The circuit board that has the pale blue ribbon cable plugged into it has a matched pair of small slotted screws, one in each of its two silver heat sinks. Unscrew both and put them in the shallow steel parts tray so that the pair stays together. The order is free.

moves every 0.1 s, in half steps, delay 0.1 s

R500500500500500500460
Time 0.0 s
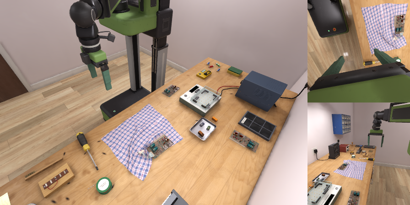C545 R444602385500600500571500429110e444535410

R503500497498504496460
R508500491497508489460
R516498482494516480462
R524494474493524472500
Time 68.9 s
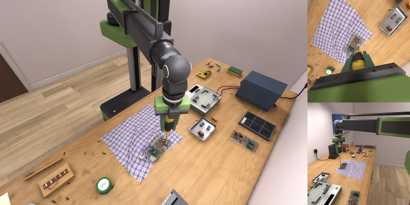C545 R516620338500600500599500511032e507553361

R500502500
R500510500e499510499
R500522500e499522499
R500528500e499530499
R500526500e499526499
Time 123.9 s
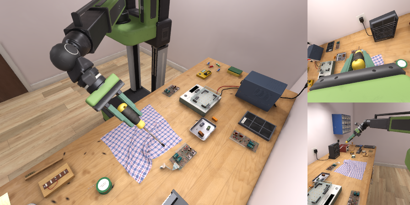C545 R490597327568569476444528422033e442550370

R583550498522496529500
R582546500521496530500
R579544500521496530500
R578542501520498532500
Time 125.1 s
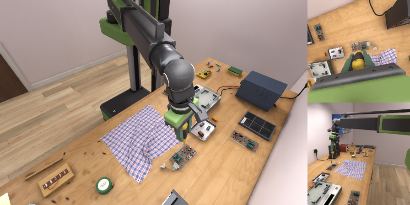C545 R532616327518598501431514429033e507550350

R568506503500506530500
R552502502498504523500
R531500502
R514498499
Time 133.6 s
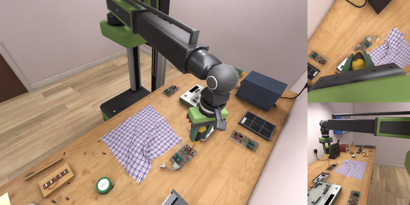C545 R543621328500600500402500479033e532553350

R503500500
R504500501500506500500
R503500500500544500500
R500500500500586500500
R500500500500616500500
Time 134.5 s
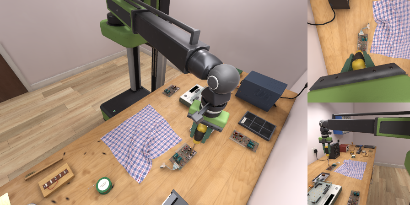C545 R544620328500600500421500562033e532553350

R499500501500630500500
R499500501500632500500
R499500501500632500500
R499500501500632500500
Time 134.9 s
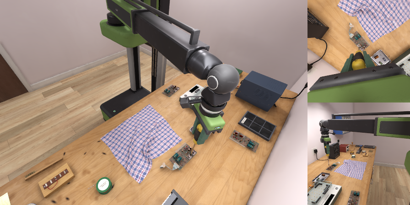C545 R544621328500600500498500600033e532553350

R499500501500630500500
R501500501500630500500
R501500501500630500500
R501500501500632500500
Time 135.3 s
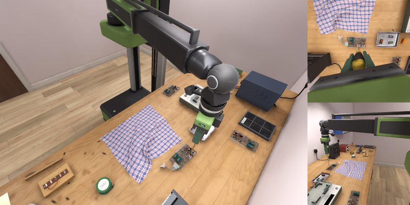C545 R544621328500600500561500579033e532553350

R500500500500624500500
R499500499501588499500
R499500499501546499500
hold
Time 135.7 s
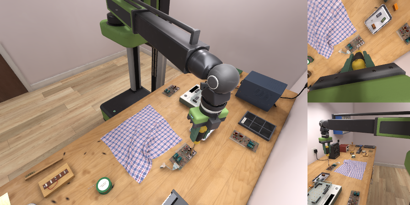C545 R544621328500600500597500524033e532553350

hold
hold
R497500500
R496500499
R496500499
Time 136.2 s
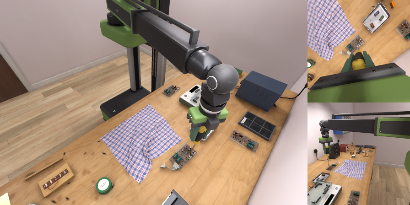C545 R543621328500600500597499522033e532553350

hold
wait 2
R500504500
R500514500e503514503
R500522500e503524503
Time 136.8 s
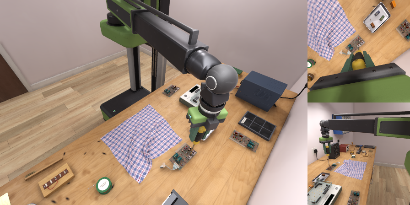C545 R543621328500600500597500523033e531554350

R500524500e503524503
hold
hold
hold
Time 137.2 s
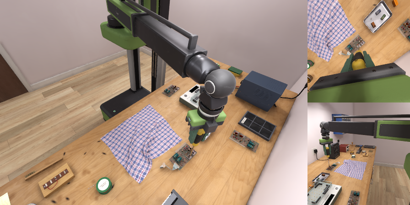C545 R543624328500600500597500523033e531557350

hold
R501502499501458501500
R501502499501414501500
R499502499500380500500
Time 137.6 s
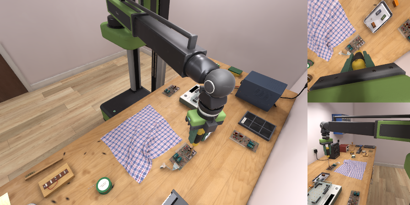C545 R543624328500600500596500527033e531557350

R499502501500370500500
R499502501500368500500
R501502499501368501500
R500502497501368501500
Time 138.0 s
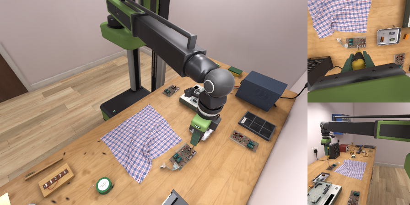C545 R543624328501600499554500584033e531557350

R500502497501368501500
R501502499501368501500
R501502499501366501500
R501502499501366501500
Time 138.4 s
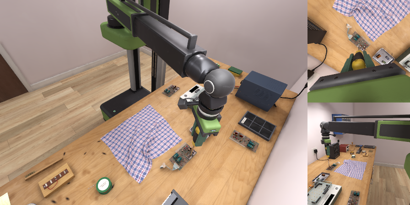C545 R543624328501600500479501598033e531557350

R500502500501366501500
R499502501500368500500
R499502501500368500500
R500502500501368501500
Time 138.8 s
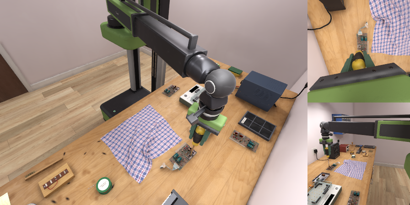C545 R543624328501600500416501554033e532557350

R499502499501374501500
R499502499501410501500
R499502499501452501500
hold
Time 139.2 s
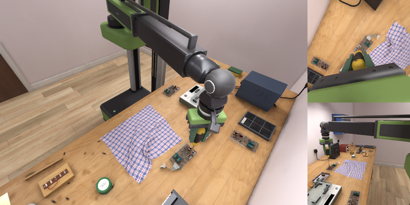C545 R543624328501600500401501485033e531557350

hold
hold
hold
R499494499e503492500
R499482499e503480500
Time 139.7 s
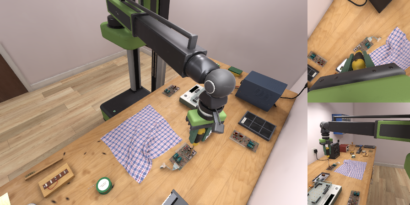C545 R543624328501600500402501479033e532557350

R499474499e503472500
R499476501e501478501
hold
hold
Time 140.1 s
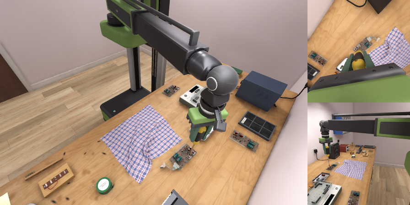C545 R543621328500600500402500478033e532554350

hold
R500498500
R503498500500508500500
R503500500500544500500
R501500499500586500500
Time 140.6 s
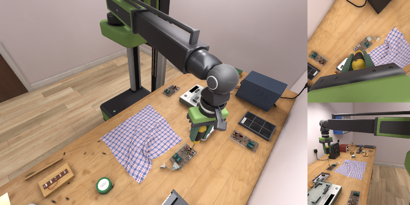C545 R544620328500600500402500481033e532553350

R499500499500616500500
R499498499500628500500
R497498500500632500500
R499498501500632500500
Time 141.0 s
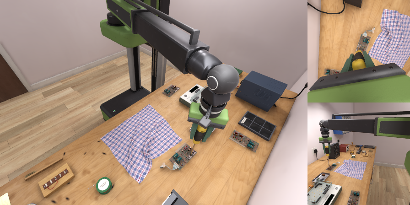C545 R544620327500600500411500546033e532553350

R499500499501632501500
R500500500501632501500
R500500500501632501500
R499500501500632500500
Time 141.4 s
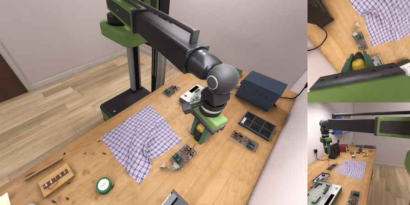C545 R543620327500600500461500592033e532553349

R499500501500632500500
R499500501500632500500
R499500501500632500500
R499500501500632500500
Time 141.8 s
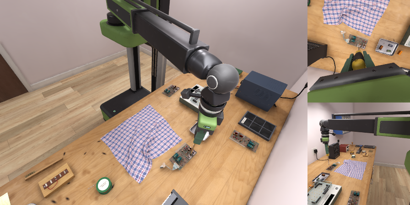C545 R543620328500600500538500593033e532553350

R500500500500632500500
R500500500500626500500
R501500501500590500500
hold
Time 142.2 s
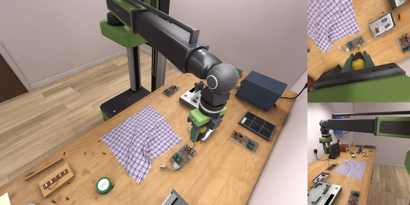C545 R543620328500600500592500539033e532553350

R500500500
hold
hold
hold
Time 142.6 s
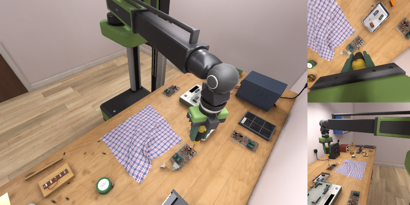C545 R543620328500600500598500520033e532553350

R499500501
R499500501500502500500
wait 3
R500504500
R500514500e500516497
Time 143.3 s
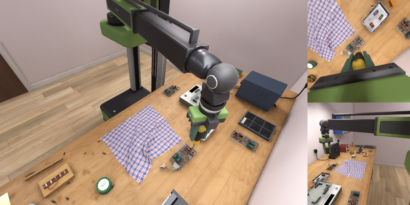C545 R543620328500600500598500519033e532553350

R500524500e499526499
R500526500e499526499
hold
hold
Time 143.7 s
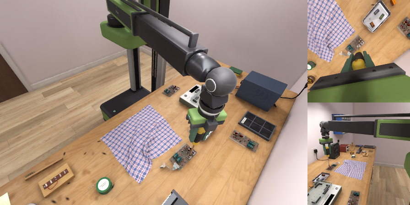C545 R543623328500600500598500519033e532556350

hold
hold
R500502497501456501500
R500502497501412501500
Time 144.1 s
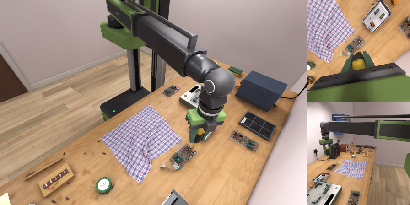C545 R543624328500600500598500519033e532557350

R500502497501378501500
R499502499500368500500
R499502499500366500500
R499502499500366500500
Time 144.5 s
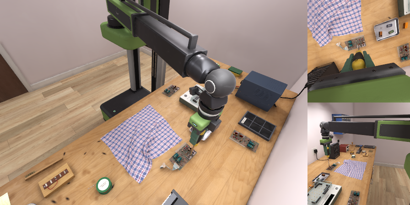C545 R543624328500600500571500571033e532557350

R500502497501366501500
R501502496501366501500
R501502496501366501500
R499502499500366500500
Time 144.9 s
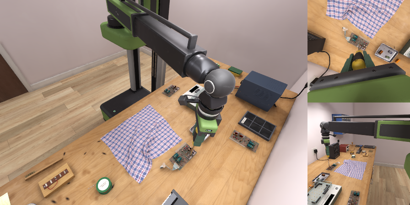C545 R543624328501600500499500600033e531557350

R500502497500366500500
R500502497500366500500
R500502500499366501500
R501502501499366501500
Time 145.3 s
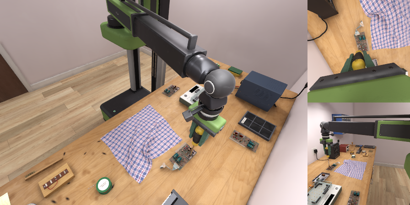C545 R543624327501600500428500570033e531557349

R501502501499366501500
R501502496501374501500
R500502497501410501500
hold
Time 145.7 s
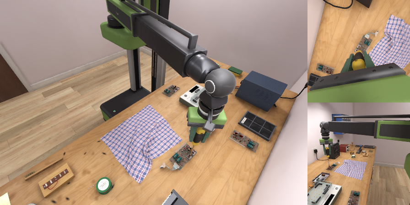C545 R543624328500600500400500499033e532557350

hold
hold
hold
hold
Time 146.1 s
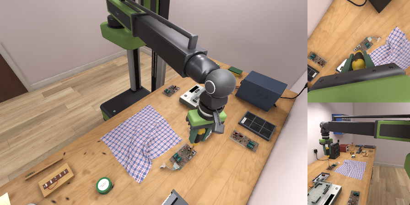C545 R543624328501600500402501479033e532557350

R500494497e503492500
R500482497e503482500
R500474500e503474500
R500476503e501478501
hold
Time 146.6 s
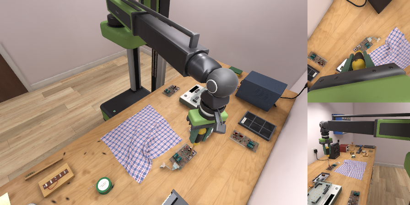C545 R543622327500600500402500479033e532555349

hold
hold
hold
hold
R500500497500506500500
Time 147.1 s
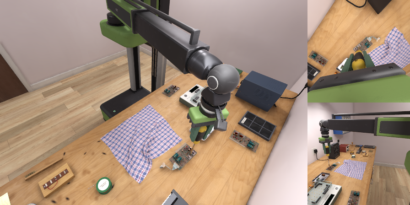C545 R544620327500600500402500479033e532553350

R499498499500544500500
R499498499500586500500
R497500500500616500500
R497500500500628500500
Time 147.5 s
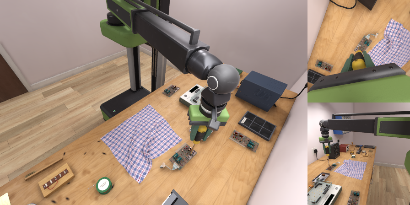C545 R543620327500600500400500509033e532553349

R497500500500632500500
R499500501500632500500
R500498500501632501500
R500498500501632501500
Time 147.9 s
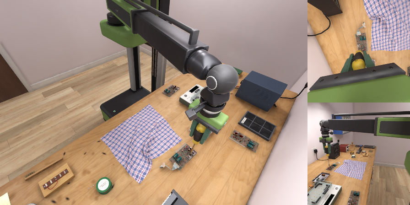C545 R543620327500600500436500577033e531553350

R499500501500632500500
R497500500500632500500
R499500501500634500500
R499500501500634500500
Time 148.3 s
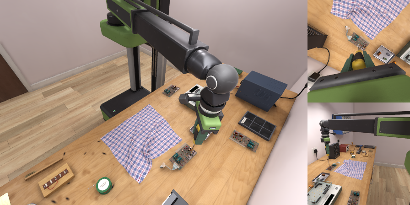C545 R543620327500600500509500600033e531553350

R500500503500634500500
R500498503500632500500
R501498501500632500500
R501500501500624500500
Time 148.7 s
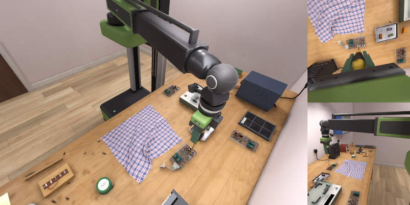C545 R543620328500600500578500563033e531553350

R501500501500588500500
R500500500500546500500
R497500497501516499500
hold
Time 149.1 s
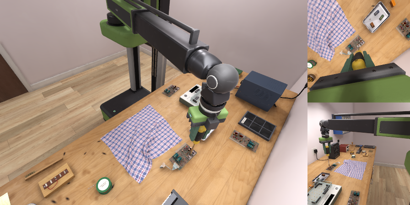C545 R543620328500600500598500519033e532553350

hold
R500500500500500500500
R500506500e503508503
R500518500e503518503
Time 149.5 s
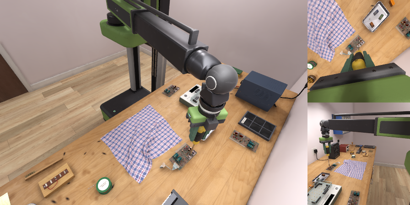C545 R543621328500600500598500518033e531554350

R500526500e503526503
R500522500e503522503
R500510500
hold
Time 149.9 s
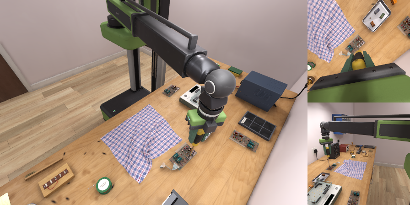C545 R543624328500600500598500518033e531557350

hold
R501502499501456501500
R499502501500412500500
R499502501500380500500
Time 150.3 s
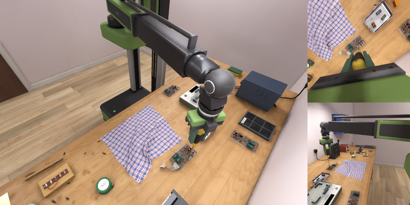C545 R543624328500600500595500530033e531557350

R499502501500370500500
R499502499501366501500
R499502499501366501500
R499502499501366501500
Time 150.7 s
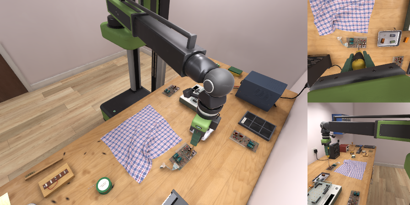C545 R543624328501600499548500588033e531557350

R499502499501366501500
R500502497501366501500
R503502497503366503500
R503502497503364503500
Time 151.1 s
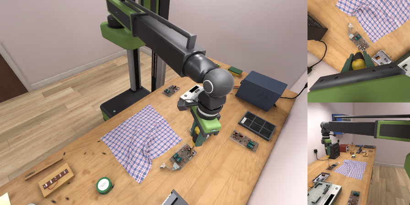C545 R543624327501600499471501596033e531557350

R499502499501364501500
R500502500501366501500
R500502500501366501500
R501502501500366503500
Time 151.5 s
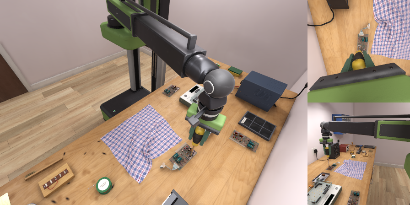C545 R543624327501600499411501546033e531557349

R500502503500372503500
R497502500501410501500
R499502499503452503500
hold
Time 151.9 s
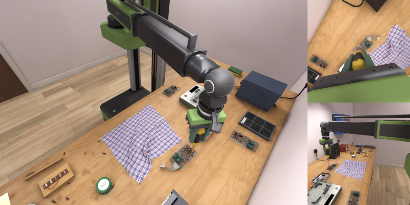C545 R543624327501600499402501482033e531557350

hold
hold
R499500499
R499492499e501492499
R499482499e501480499
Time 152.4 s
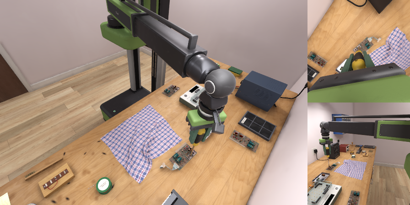C545 R543624327501600500402501479033e532557349

R499474499e500474500
R499476501e499478501
hold
hold
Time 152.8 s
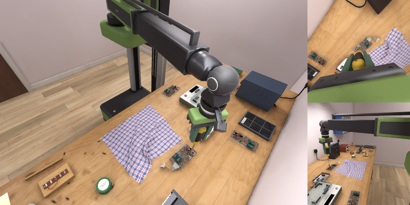C545 R543621327500600500402500479033e532554349

hold
R501500499
R501500499500506500500
R501500499500544500500
R500500500500586500500
